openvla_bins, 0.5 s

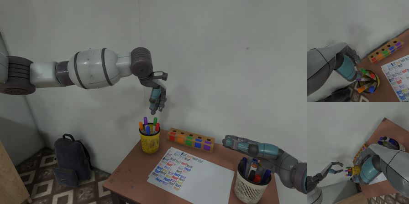R 233 123 523, -84 -23 49, 45 19 87, 40, tips 21 28 153, 33 88 154, 9 88 155. L 12 32 800, -7 93 36, -45 29 -84, 30, tips 22 -33 153, 34 -83 154, 9 -84 155. Base. Camera 595, -2 -89 -45

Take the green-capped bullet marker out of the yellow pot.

128 128 128 128 128 128 85 128 128 128 128 128 128 128 128 128 128 162 141 128 129 129 65 128 128 128 128 128 128 128 128 128 128 128 128
